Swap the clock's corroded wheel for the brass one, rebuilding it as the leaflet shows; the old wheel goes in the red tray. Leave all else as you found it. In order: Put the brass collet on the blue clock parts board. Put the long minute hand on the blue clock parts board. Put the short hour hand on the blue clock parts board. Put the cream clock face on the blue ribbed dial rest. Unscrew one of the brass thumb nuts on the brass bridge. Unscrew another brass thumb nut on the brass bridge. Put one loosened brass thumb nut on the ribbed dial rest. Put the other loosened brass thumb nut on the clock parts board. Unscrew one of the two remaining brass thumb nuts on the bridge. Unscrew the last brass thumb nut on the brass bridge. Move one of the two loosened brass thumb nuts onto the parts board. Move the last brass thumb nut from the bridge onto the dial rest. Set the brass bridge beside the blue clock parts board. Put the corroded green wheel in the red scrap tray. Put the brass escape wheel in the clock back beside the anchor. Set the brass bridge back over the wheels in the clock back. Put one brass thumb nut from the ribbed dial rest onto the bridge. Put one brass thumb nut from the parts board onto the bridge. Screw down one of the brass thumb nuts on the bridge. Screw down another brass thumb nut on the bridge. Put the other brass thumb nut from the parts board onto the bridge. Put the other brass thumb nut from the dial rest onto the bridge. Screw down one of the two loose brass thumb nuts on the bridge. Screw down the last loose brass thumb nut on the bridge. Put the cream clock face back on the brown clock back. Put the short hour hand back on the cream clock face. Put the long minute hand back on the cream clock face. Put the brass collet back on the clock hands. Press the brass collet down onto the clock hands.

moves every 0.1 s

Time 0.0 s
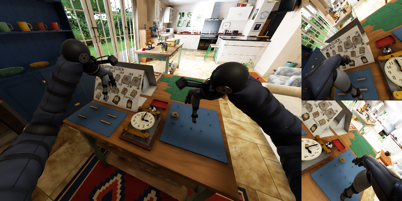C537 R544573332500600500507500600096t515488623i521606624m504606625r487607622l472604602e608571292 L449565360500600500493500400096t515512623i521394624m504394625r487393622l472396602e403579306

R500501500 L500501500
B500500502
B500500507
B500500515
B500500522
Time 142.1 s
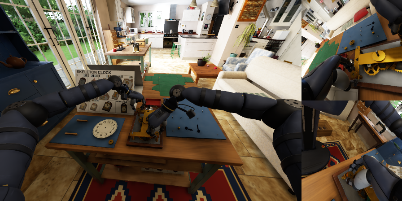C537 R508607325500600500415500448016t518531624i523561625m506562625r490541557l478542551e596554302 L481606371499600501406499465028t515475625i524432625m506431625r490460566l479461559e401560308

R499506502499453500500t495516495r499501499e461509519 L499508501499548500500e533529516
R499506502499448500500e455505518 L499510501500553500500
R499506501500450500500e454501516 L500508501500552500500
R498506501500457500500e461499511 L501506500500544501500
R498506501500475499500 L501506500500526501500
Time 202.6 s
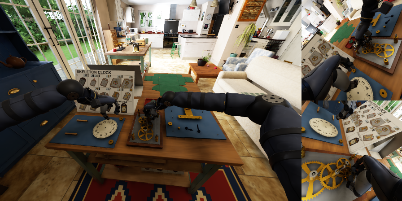C537 R498616361497600503424496565002t518534606i518557607m506545563r490543556l478541551e587554306 L450593344500600500443500418033t515477624i524429625m506429625r490459566l479461560e372559277

R500510500
hold
hold
Rt500506498i501494497
R501508500t500502499i500498499
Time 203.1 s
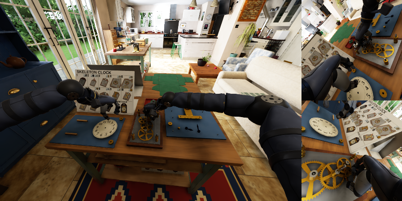C537 R498617361496600503424495565002t518534606i519557607m506545563r490543556l478541551e587554306 L450593344500600500443500418033t515477624i524429625m506429625r490459566l479461560e372559277

Rt500499500i500501500
Rt500498500i500502500
R500507500t500496500i500503500
R500506500t500495501i499504500
R500502500t499493500i499507500m500499505r500499504l500500503
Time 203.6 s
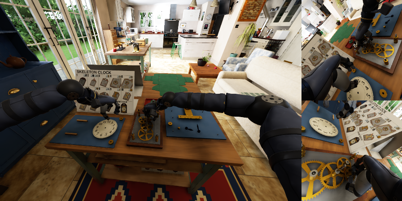C537 R498617361497600503424496565010t518529607i518562607m506545563r490543556l478541551e587554306 L450593344500600500443500418033t515477624i524429625m506429625r490459566l479461560e372559277

R500496500t499496500m500500506l500499503e501492499
R500489500t499499500m500500506r500498507l501498506e500488499
R500484499m500500506r500500504l501499503e501486498
R500480500t500501500i500501500m500499505r500500503l500500503
R501478501r500500502l500500502
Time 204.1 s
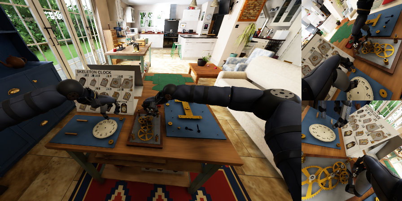C537 R498607361497600503424495565014t517526607i517567607m507544573r490541563l478540557e587548305 L450593344500600500443500418033t515477624i524429625m506429625r490459566l479461560e372559277

R507484504500503500500r500500502
R515493509500507499500r500500502
R527500516499511499500l501500501
R538505523499513500500r500499501e514496493
R545508527499515500500l501499501
